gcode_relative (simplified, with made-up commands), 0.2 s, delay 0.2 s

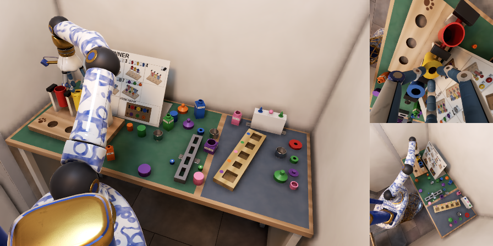R 632 -37 191, 1 0 -100, 75 -67 1, 26, tips 0 -21 147, 19 10 146, -18 11 147. Base. Camera -407 -76 838, 69 -31 -66, -37 -93 5

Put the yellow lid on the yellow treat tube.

G91 G1 X0.5 Y-0.3 Z-4.1 A0.0 B0.0 C0.0 S26.4
